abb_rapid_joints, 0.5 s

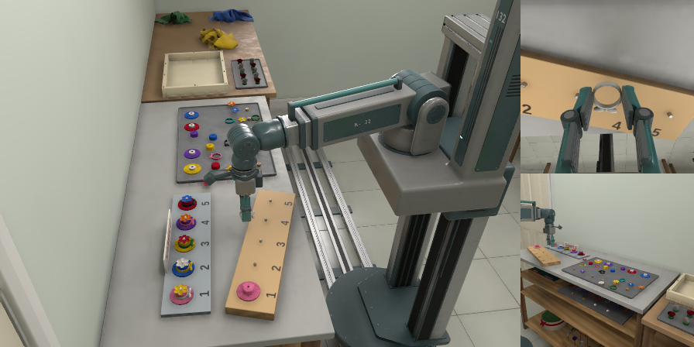R joints -11 85 10 15 0 -86 11, 524 90 100, 0 -1 -100, -1 -100 1, 35. Torso joints 656. Base. Camera 602 1054 944, -10 -80 -59, -99 13 0
MoveAbsJ [-10.9,85.5,9.6,15.0,-0.3,-85.6,11.3], vmax, fine, tool0;
g_MoveTo 34.6;
Set_torso [655.7];
Set_base [0.0,0.0,0.0];

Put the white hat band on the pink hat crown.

MoveAbsJ [-24.9,86.0,35.1,40.3,0.1,-85.8,30.9], vmax, fine, tool0;
g_MoveTo 0.0;
